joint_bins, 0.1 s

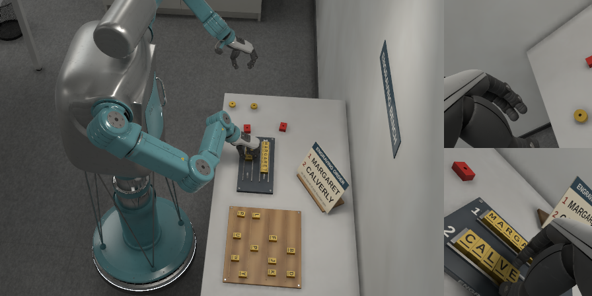R joints 58 6 -93 87 14 -80 91, 454 39 830, 3 0 -100, 100 -1 3, 11, tips 15 28 124, 15 63 125, 7 45 64. L joints 85 86 -100 132 39 -62 76, 407 369 979, 0 -1 -100, -97 -24 0, 35, tips 15 -22 124, 24 -72 125, 6 -72 125. Torso joints 362. Base. Camera 458 -1265 2446, -5 64 -77, 100 8 0

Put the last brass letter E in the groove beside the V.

128 128 128 128 128 128 128 29 127 122 129 127 133 129 128 128 128 128 128 128 128 128 128 128 95 128 128 128 128 128 128 128 128 128 128 128 128 128
